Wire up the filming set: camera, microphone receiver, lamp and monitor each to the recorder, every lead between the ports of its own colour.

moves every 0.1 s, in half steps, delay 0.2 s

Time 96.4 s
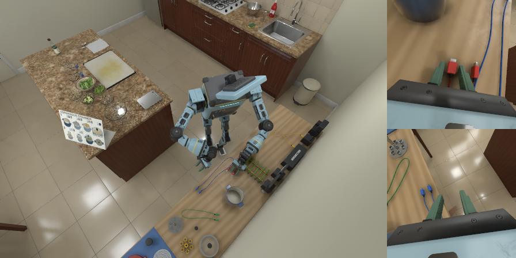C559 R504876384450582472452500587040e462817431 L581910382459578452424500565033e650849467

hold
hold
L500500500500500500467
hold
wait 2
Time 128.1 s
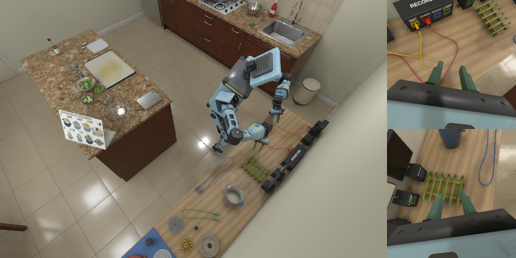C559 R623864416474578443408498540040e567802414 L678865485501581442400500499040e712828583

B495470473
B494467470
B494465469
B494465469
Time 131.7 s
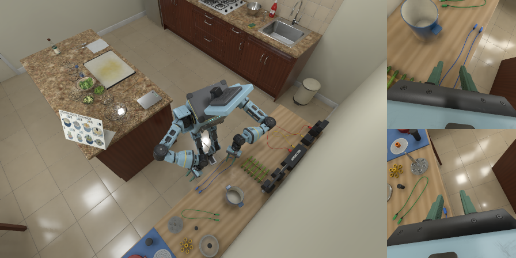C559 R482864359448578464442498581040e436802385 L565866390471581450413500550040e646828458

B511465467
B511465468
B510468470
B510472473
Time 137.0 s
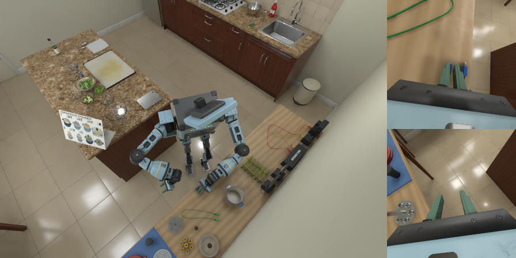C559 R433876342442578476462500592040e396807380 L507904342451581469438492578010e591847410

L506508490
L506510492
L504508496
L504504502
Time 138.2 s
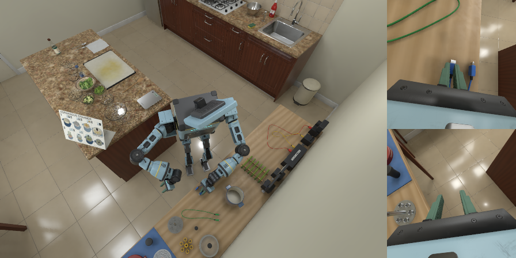C559 R433876342442578476462500592040e396807380 L510906340455582464437500578010e592847410

hold
L500502500
L498506502
L498510502
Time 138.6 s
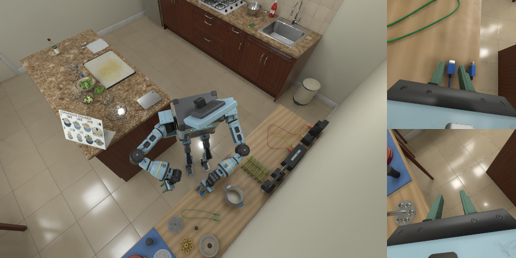C559 R433876342442578476462500592040e396807380 L510906340455582464437500578033e592847410

L498512502
L500512500
L500512500
L500510500
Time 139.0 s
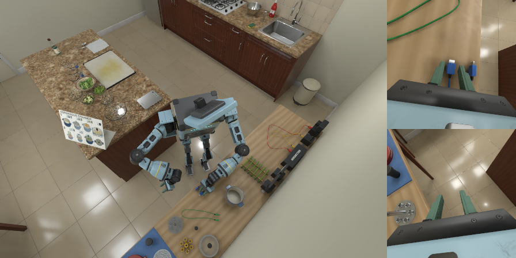C559 R433876342442578476462500592040e396807380 L510907341455582464437500578033e592848411

L498508500
L498508500
L500508500
L500500500
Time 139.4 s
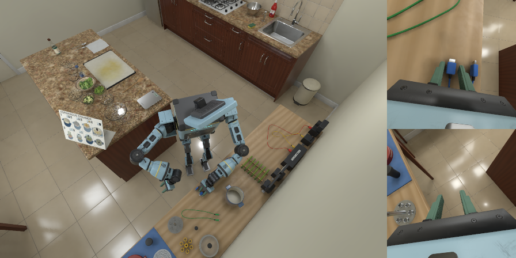C559 R433876342442578476462500592040e396807380 L510910341455582464437500578033e591849411

hold
hold
hold
hold
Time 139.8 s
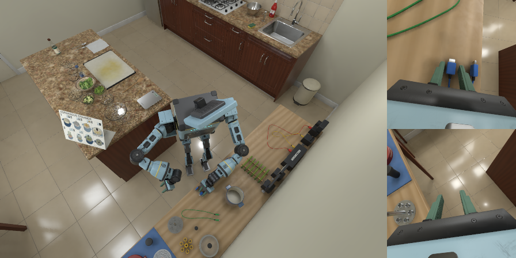C559 R433876342442578476462500592040e397807380 L510910341455582464437500578033e591849411

hold
L500500500500500500467
hold
hold
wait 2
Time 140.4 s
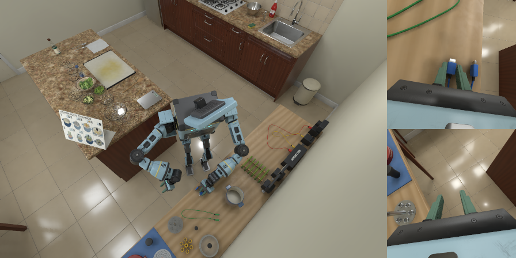C559 R433876342442578476462500592040e396807380 L510910341455582464437500578020e591849411

hold
L500482500
L502460502
L516440510500498500500
R504500500 L534434520500496500500
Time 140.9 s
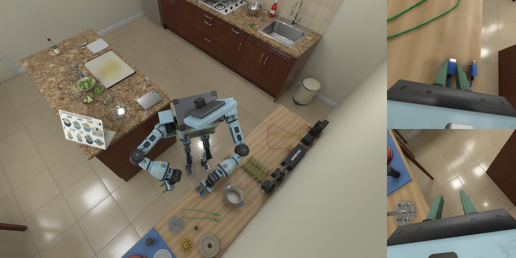C559 R433876342442578476462500592040e396807380 L510907341455582464437500578020e591849411

R528504504500496500500 L558436533500494500500
R556510507500490500500 L574444545500492500500
R582516511500484500500 L584448551500492500500
R600518513500482500500 L586450551500490500500
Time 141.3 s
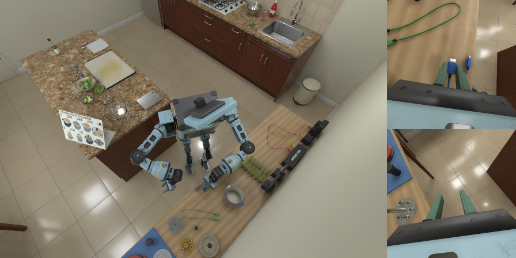C559 R437876343442578474460500591040e398807379 L519894346457582462435501576020e602843413

R608520513500480500500e588508459 L586450551502490500500e581466555
R608520513500480500500e592508465 L585452553502490500500e577464559
R608520513500480500500e594512471 L587450553502492500500e575464567
R608522515500480500500e594518477 L587452553500492500500e569468573
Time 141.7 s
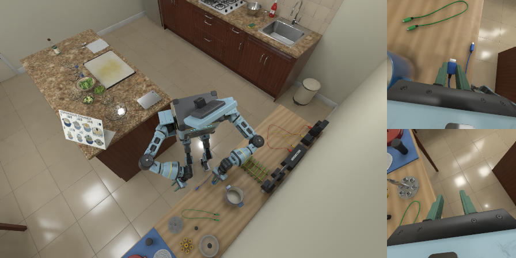C559 R458880346446578467447500585040e413810371 L537883357459582459429500571020e620837423

R606520513500480500500e592518483 L588452551500490500500e563466577
R602522513500482500500e590520489 L584454551502490500500e557466579
R594528511500484500500e584522495 L566462541502492500500e541472564
R582538511500488500500e576528501 L546474528e526480546
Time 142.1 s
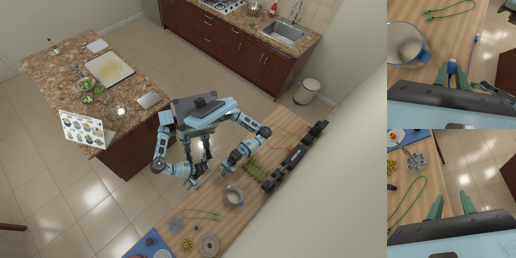C559 R484885349452577459435500576040e438814365 L558871370463582456424500565020e638828443

R566550509500492498500e564534505 L522486512500498500500
R550556504500496498500 L508496502
R534550502
R522538502
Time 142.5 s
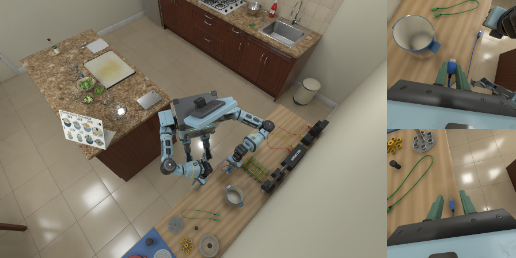C559 R498895351455578456430500571040e453821366 L564867373464582455422500563020e641825450

R512520502
R504508502
L498500500
hold
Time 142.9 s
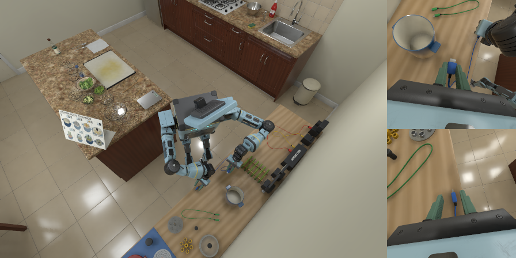C559 R502900351455578456430500571040e457825367 L564867373464582455422500563020e641825450

R500500500
hold
R500500500500500500470
R496504500504500504500
R492506502506500506500
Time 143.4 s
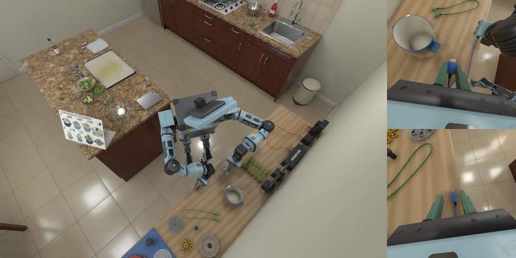C559 R502901352455578456430500571040e457825367 L564867373464582455422500563020e641825450

R490508502506500506500
R492508502506500506500
R492510500506500506500
R496510500504500504500
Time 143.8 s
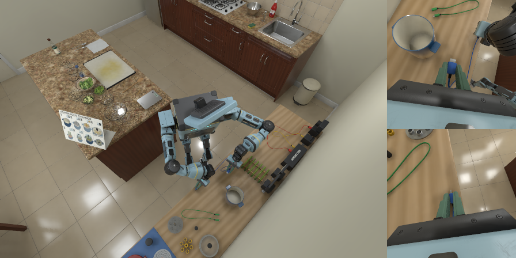C559 R500902352452578459430495571010e457825367 L564867373464582455422500563020e641825450

R498510500
R500510500
R500510500
R500500500
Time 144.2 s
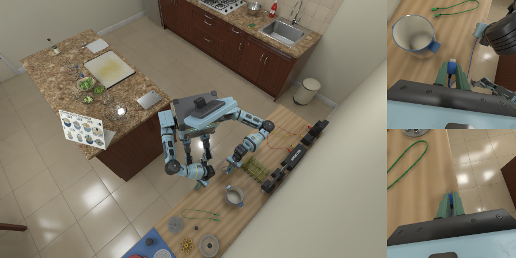C559 R499904352450577461430491571010e458827368 L564867373464582455422500563020e641825449

hold
hold
hold
hold
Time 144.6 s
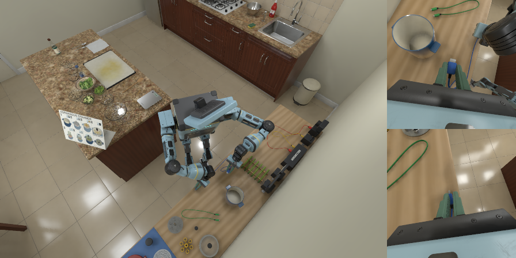C559 R499904352450577461430491571010e458827368 L564867373464582455422500563020e641826449

hold
R500502500
R500504500
R506504494498500498500
R510504490496500496500
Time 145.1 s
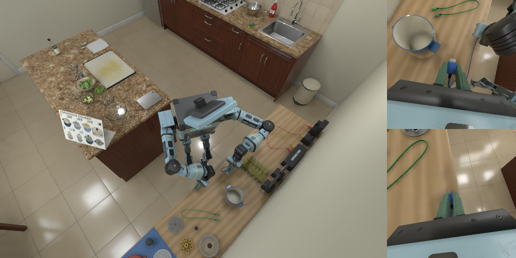C559 R499904352450577461430491571010e458827368 L564867373464582455422500563020e641825449

R512506488494500492500
R512508488492500490500
R510510490494500494500
R508510492496500498500
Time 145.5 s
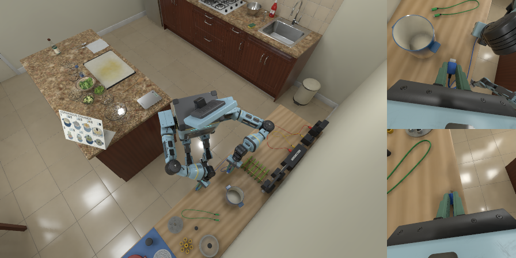C559 R501905350453578458430497571010e458827368 L564867373464582455422500563020e641825450

R506512494
R504510496
R502506502
R500502506
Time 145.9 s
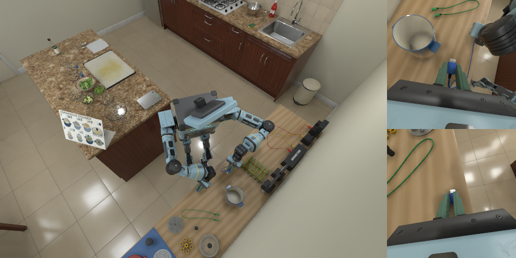C559 R503906348454577456430500572010e459828368 L564867373464582455422500563020e641825450

R500500508
hold
hold
hold
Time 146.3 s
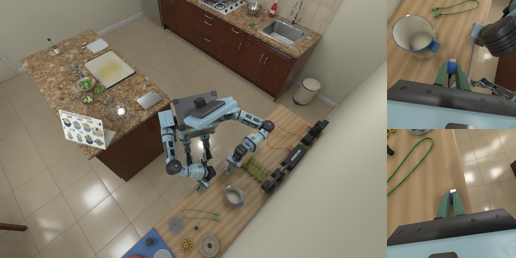C559 R503906349454577456430500572010e459828368 L564867373464582455422500563020e641826449

hold
R500500500500500500523
hold
hold
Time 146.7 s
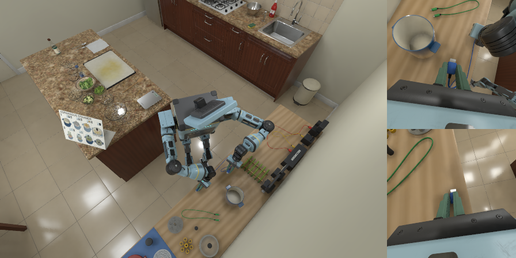C559 R503906349455577456430500572010e459828368 L564867373464582455422500563020e641825449

hold
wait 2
R500502500
R500506500
R500510500
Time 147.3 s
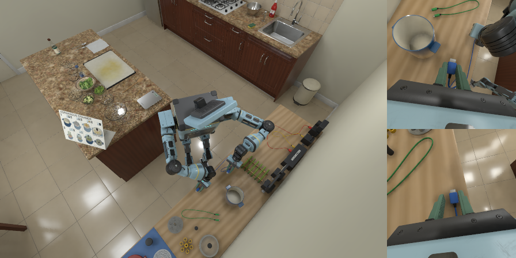C559 R503906349455577456430500572033e459828368 L564867373464582455422500563020e641825450

R500512500
R500512500
R500510500
R500508500
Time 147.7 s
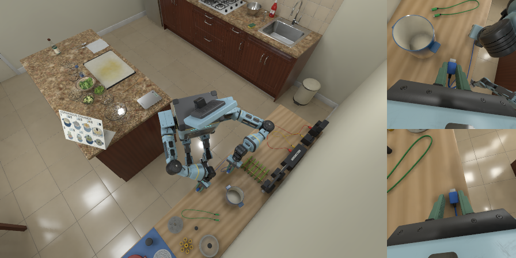C559 R503908349455577456430500572033e460830369 L564867373464582455422500563020e641825450

R500508500
R500508500
R500500500
hold
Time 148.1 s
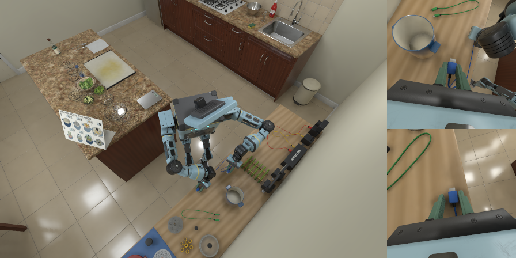C559 R503910349454577456430500572033e460831369 L564867374464582455422500563020e641825450

hold
hold
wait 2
R498500498500500500467
hold
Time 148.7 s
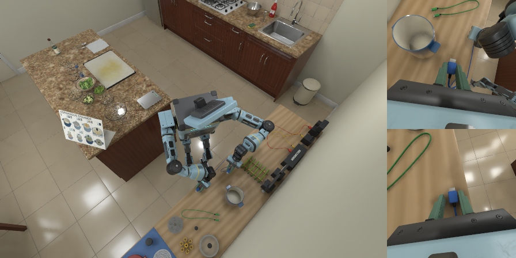C559 R503909349455577456430500572033e460831369 L564867373464582455422500563020e641825450

hold
hold
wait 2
R500482500 L500480500500492500500
R500460500500498500500 L502458498500484500500
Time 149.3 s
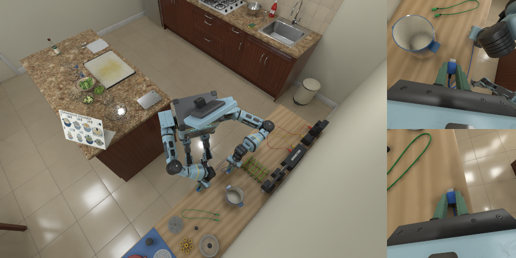C559 R503910349455577456430500572020e460831369 L564867373464582455422500563020e641825450

R500436500500494500500 L504436498498476500500
R500420502500486500500 L506426498500472500500
R500404498500476500500 L514420498500470502500
R502396498500466500500 L524422496500470502500
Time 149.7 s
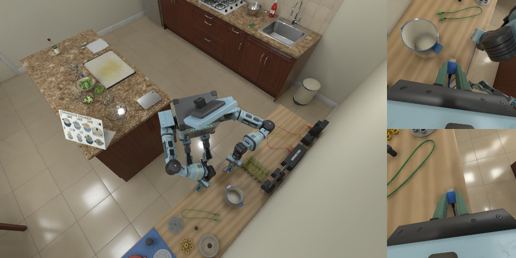C559 R503899349456577454428500569020e456823367 L564857373470581450414500552020e641821447

R500392498500462502500e460418496 L536426494498472500500e504460502
R498392498500464502500e458418500 L546432492498474500500e506462510
R496390498500466502500e452422506 L554438497500476500500e508468518
R496390498498468500500e450430510 L558440499500476500500
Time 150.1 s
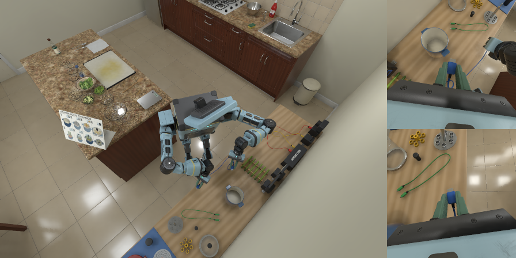C559 R503880348467577446415500552020e450811366 L569843372479581445406500535020e641815447

R498388498498468500500e448434513 L558438503500476500500
R496392500500470502500e450438518 L558442509500476500500
R496388498500472502500e450438522 L556438513498478498500
R496390500500472500500e450446524 L556440515500476500500
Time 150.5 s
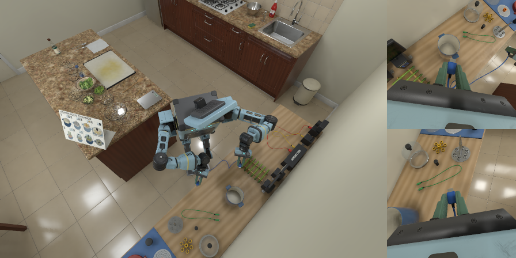C559 R503857348481577439404500529020e439795367 L581830372489581442402499517020e643809451

R496392500498470500500e448452525 L556442515500476500500
R496388500498470500500e450454528 L556438515498476500500
R496388500500470500500e454460530 L556440515500476500500e502482512
R496390500500470500500e458466528 L556440513500478500500e502482510
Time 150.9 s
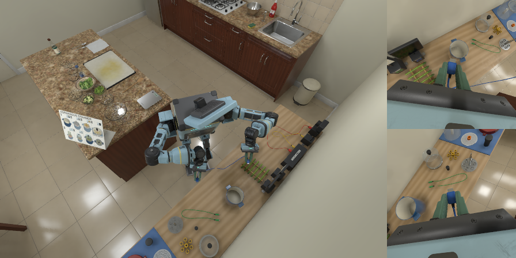C559 R502833348495576435400500508020e428783372 L593816375500580441400500500020e644804456

R496392500500470500500e462472526 L558442511500478498500e500476508
R496390500498472500500e468470528 L556436509498478498500e496476506
R496418502498478500500 L544456506500482500500e496484498
R498442500498484500500 L530470502500486500500e498490498
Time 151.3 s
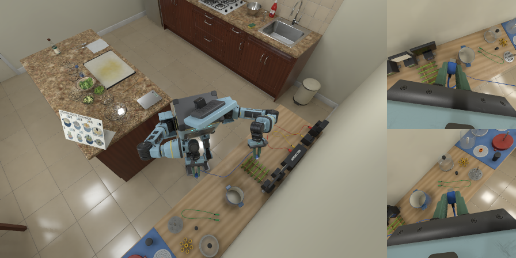C559 R501809347509576436401500485020e419775379 L605803378510580441401500484020e644799459

R498470498500492500500 L516484500e498490500
Le500496502
R500500500
hold
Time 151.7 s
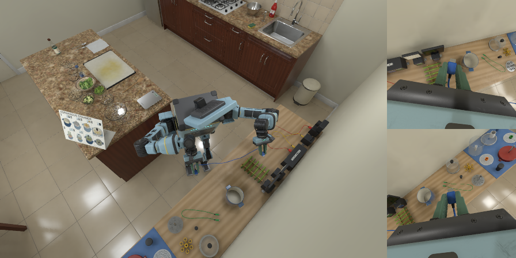C559 R500795347517576437404500473020e416772382 L612796379516580442404500474020e644796459

hold
hold
R500500500
hold
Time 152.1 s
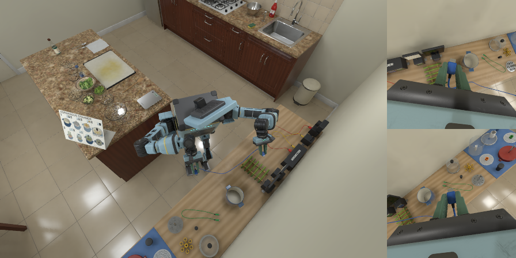C559 R500795348517576437404500473020e416772382 L612796379516580442404500474020e644796459

hold
hold
hold
hold
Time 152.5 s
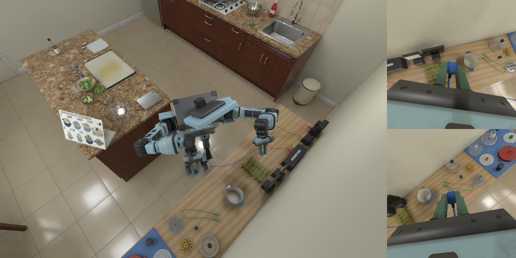C559 R500795348517576437404500473020e416772382 L612796379516580442404500474020e644796459

hold
hold
hold
hold
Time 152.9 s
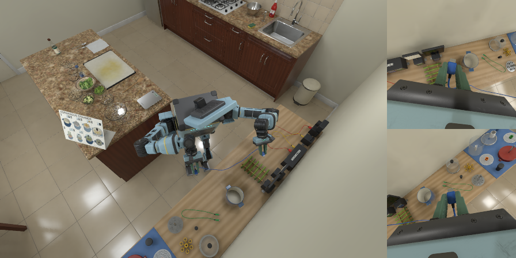C559 R500795348517576437404500473020e416772382 L612796379516580442404500474020e644796459

hold
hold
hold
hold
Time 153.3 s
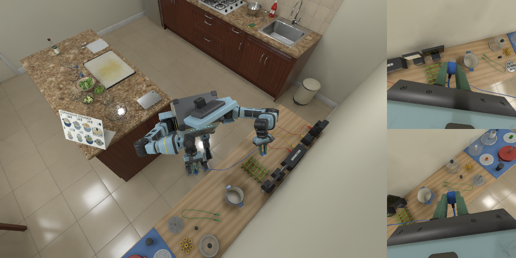C559 R500795348517576437404500473020e416772382 L612796379516580442404500474020e644796459

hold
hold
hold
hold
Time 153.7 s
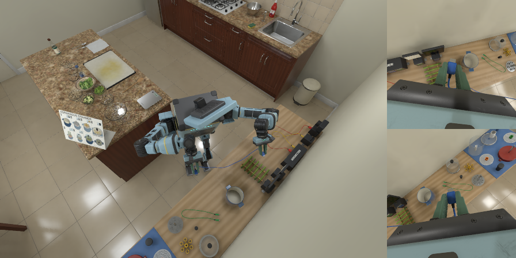C559 R500795348517576437404500473020e416772382 L612796379516580442404500474020e644796459

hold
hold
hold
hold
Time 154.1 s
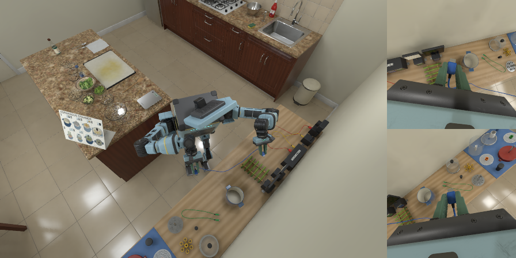C559 R500795348517576437404500473020e416772382 L612796379516580442404500474020e644796459

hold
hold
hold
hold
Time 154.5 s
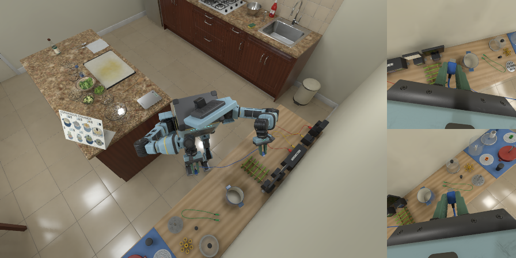C559 R500795348517576437404500473020e416772382 L612796379516580442404500474020e644796459

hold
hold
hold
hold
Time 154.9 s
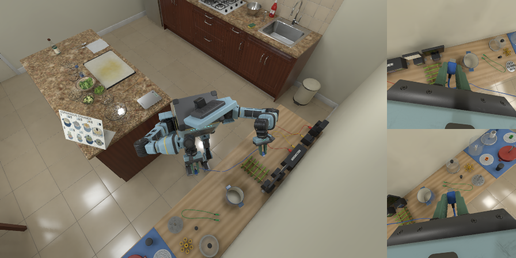C559 R500795348517576437404500473020e416772382 L612796379516580442404500474020e644796459

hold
B500501501
B500504508
B499510520
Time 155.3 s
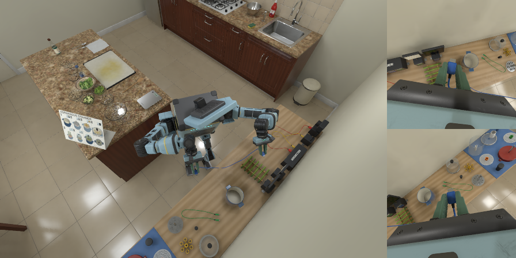C559 R500795348517576437404500473020e416772382 L612796379516580442404500474020e644796459

L504500502 B499517534
B498524545
B498529554
B497532560
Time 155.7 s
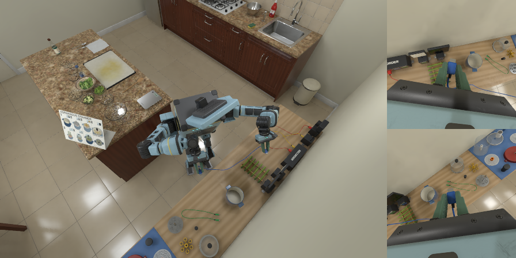C559 R510796349521576438405500468020e425772378 L620796386519580443405500468020e648796468

B497534565
B496534567
B496534566
B497532562
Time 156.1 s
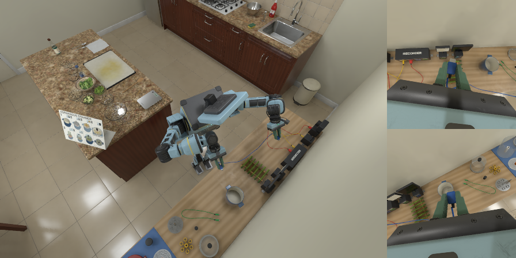C559 R545796357531576443412500452020e455772371 L647796413528580447412500452020e659796499

B497529556
B498524548
B499519537
B499513525
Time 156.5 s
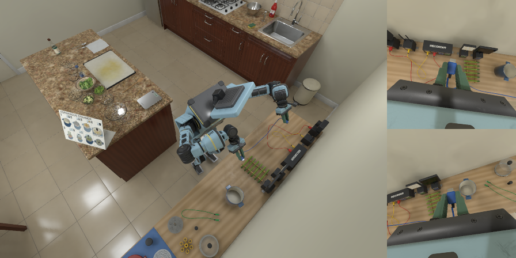C559 R579795373541576449423499437020e488772370 L669796447538580453422500437020e665796533

B499506512
hold
hold
hold
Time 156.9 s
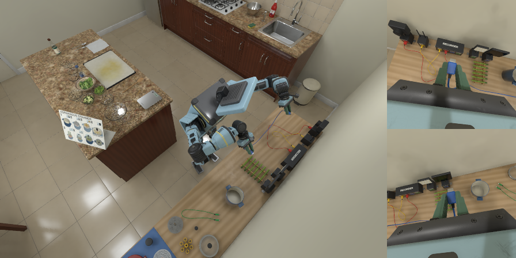C559 R593795382545576453428499431020e502772371 L677796463541580456428500431020e665796549

hold
hold
hold
hold
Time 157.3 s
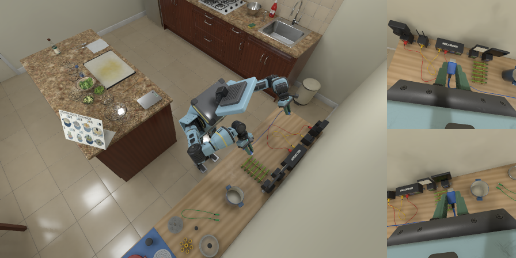C559 R592795381545576453428500431020e502772371 L676796462541580457428500431020e665796548

hold
hold
hold
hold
